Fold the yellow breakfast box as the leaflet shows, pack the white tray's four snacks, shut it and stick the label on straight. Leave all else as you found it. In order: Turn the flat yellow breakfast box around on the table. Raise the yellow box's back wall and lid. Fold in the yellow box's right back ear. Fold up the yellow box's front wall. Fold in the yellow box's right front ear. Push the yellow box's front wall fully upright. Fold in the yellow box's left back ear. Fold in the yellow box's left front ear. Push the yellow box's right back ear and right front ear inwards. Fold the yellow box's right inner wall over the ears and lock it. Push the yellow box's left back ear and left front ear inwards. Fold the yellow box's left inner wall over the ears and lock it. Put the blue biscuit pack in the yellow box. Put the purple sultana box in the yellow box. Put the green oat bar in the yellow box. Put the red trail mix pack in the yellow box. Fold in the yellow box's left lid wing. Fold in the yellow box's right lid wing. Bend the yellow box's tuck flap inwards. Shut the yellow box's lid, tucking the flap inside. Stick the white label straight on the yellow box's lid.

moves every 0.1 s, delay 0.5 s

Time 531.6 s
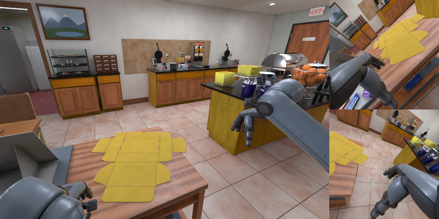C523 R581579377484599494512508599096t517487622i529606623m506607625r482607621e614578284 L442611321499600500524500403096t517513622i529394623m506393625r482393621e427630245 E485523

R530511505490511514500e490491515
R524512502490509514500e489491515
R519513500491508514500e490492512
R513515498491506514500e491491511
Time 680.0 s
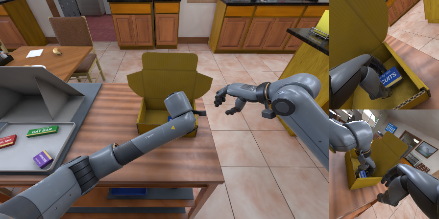C546 R558598351484597520439474575029t516524624i526570624m506570625r485570621e616594250 L518633365500600500492500400044t515487623i526427625m506426624r485426621e442605292 E500545

Lt501495500i500503500m500501500r500501500
L500499500t500499500i500501500m500501500r500501500
L500498500t500501500i500499500m500499500r500499500
L500497500t500501500i500498500m500498500r500498500
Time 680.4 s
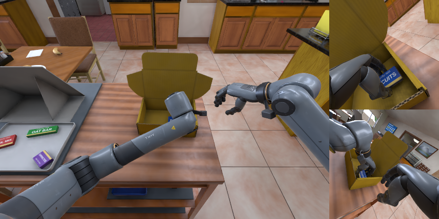C546 R558598351484597520439474575029t516524624i526570624m506570625r485570621e616594250 L518633364500600500492500400044t515486623i526427625m506426624r485426621e443605292 E500545

L500495500t500502500i500498500m500497500r500497500
L500490500t500502500i500497500m500497500r500497500
L500481499t500507500i501491500m500492500r499491500
L500471499t501504500
L498458498500501500500t501501500m500494500e501487511
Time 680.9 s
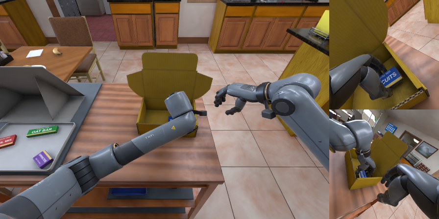C546 R558598351484597520439474575029t516524624i526570624m506570625r485570621e616594250 L518632364500600500492500400046t516488623i526426625m506426624r485426621e443605293 E500545

L492451497e497486512
L475462491500503500500e483495503
L458481485500505500500
L443496481500507500500
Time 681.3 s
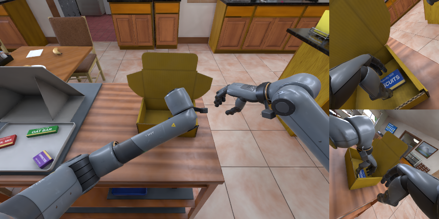C546 R558598351484597520439474575029t516524624i526570624m506570625r485570621e616594250 L518626364500600500492500400056t516492624i527419625m506419624r484419621e443603294 E500545

L436503478500508500500
L434506477500508500500
L433506476500508501500
L434506476499508501500e448503452
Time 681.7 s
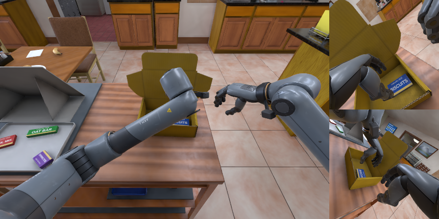C546 R558598351483597520439474575029t516524624i526570624m506570625r485570621e615594250 L513610363500600500490500401060t516492623i527415625m506415624r484415621e440600297 E500545

L433507476499508500500
L432507476500508500500
L434506476500508501500
L434505476500508501500
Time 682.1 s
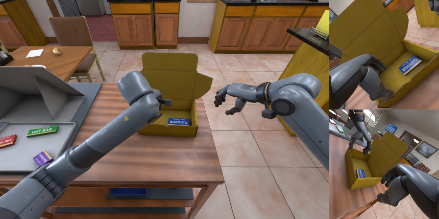C546 R558598351484597520439474575029t516524624i526570624m506570625r485570621e616594250 L488610354501600501479501402060t516492623i527415625m506415624r484415621e420606284 E500545

L435505477499508500500
L435506477499508500500e491494449
L434506477500508501500e497495455
L434506476500508501500e499495461
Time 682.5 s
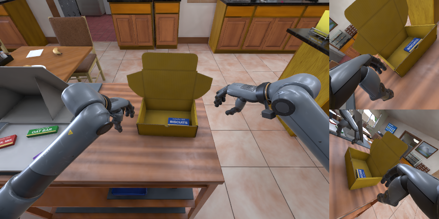C546 R558598351484597520439474575029t516524624i526570624m506570625r485570621e616594250 L456612343501600501465501406060t516492623i527415625m506415624r484415621e395606256 E500545

L434505476500508501500e499495469
L435505476500508501500e500495477
L437505478500508501500
L448504482499506500500
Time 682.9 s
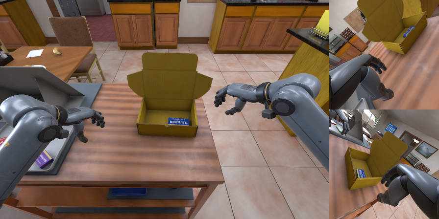C546 R558598351483597520439474575029t516524624i526570624m506570625r485570621e616594250 L432614334501600500455501411060t516492623i527415625m506415624r484415621e390603238 E500545

L463503487499504500500
L481502493
L494501498500501501500
L500500500
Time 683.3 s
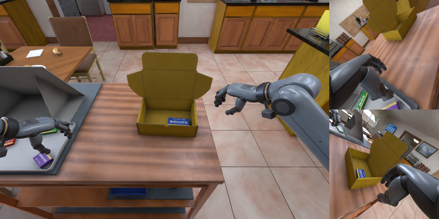C546 R558598351484597520439474575029t516524624i526570624m506570625r485570621e616594250 L404616325500600501444501417060t516492623i527415625m506415624r484415621e390601224 E500545

hold
Lt500496500i500502500m500503500r500503500
L501503499t500493500i500504500m500505500r500505500
L503507499
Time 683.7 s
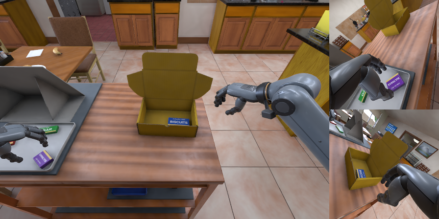C546 R558598351484597520439474575029t516524624i526570624m506570625r485570621e616594250 L387618319500600501439501421060t516492623i527415625m506415624r484415621e389600221 E500545

L504512498i500504500m500504500r500504500
L504515498499501500500i500501500m500501500r500502500
L504517498t501494500i500503500m500502500
L503518499t500499500i500501500m500501500
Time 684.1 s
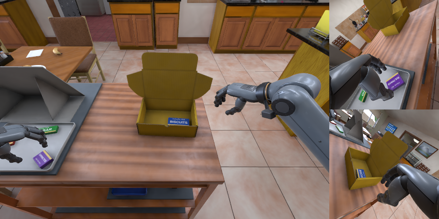C546 R558598351484597520439474575029t516524624i526570624m506570625r485570621e616594250 L387618319500600501439500421059t516491623i527416625m506416624r484416621e389600221 E500545

L502517499t500501500
L500514500
L500510500
L500506500
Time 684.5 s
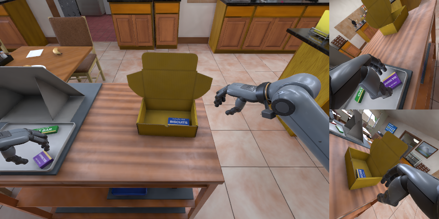C546 R558598351484597520439474575029t516524624i526570624m506570625r485570621e616594250 L388622318500600500438500421048t516485623i527420625m506421624r485421621e390601219 E500545

L500503500
hold
hold
Lt500495500i499506499m500505500r500505500
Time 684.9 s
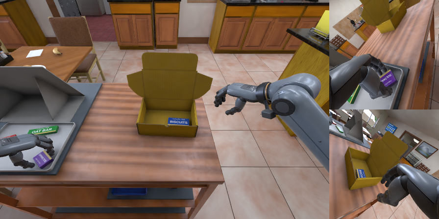C546 R558598351484597520439474575029t516524624i526570624m506570625r485570621e616594250 L389629318500600500438500422047t517484623i526421625m506422624r485421621e392602218 E500545

hold
Lm500505500r500505500
Lt500499500i500500501m500499500r500505500
Lt501495500i500502500m500500499
Lt501492499i500503500m500501500r500501500
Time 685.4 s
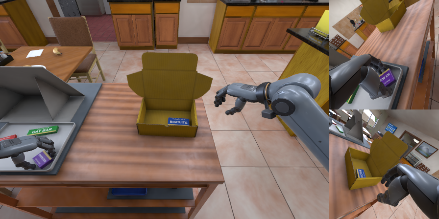C546 R558598351484597520439474575029t516524624i526570624m506570625r485570621e616594250 L389631318500600500438500422047t517485623i526421625m506422624r485421621e393603218 E500545

Li500504499m500502500r500502499
Lt500491499i500504499m500503500
Li500505499
hold
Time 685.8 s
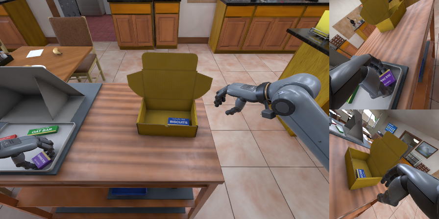C546 R558598351484597520439474575029t516524624i526570624m506570625r485570621e616594250 L389631318500600500438500422042t516483624i526425625m506425625r485426621e393603218 E500545

Lt500491499r500501500
hold
L500500500
L500496500
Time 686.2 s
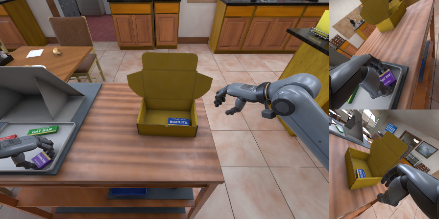C546 R558598351484597520439474575029t516524624i526570624m506570625r485570621e616594250 L389631318500600500438500422040t517482624i526426625m506426624r485427621e393603218 E500545

L500490500
L501478500
L506469502
L521470510500497500500
L537477518500494500500
L551485525500492500500
L558490529500491500500
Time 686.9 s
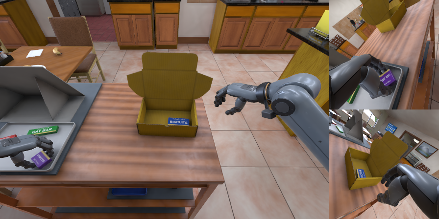C546 R558598351484597520439474575029t516524624i526570624m506570625r485570621e616594250 L389628318500600500438500422040t517482624i526426624m506426624r485427621e392602218 E500545

L561492530500490500500
L562493530500490499500e500505538
L562493530501490499500e503506545
L562493530501490500500e507505552
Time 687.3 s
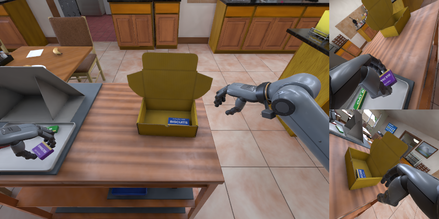C546 R558598351484597520439474575029t516524624i526570624m506570625r485570621e616594250 L400617323499600500443500418040t517482624i526426624m506426624r485427621e389601224 E500545

L563493530500490500500e512504557
L563493530500490499500e520504560
L563493530501491499500e528504560
L562493529501491500500
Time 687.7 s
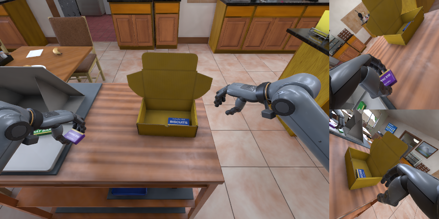C546 R558598351484597520439474575029t516524624i526570624m506570625r485570621e616594250 L426614335500600499455499411040t517482624i526426624m506426624r485427621e389602240 E500545

L563492529500490500500
L562493529500490500500
L561494528500491500500
L557498526500492500500
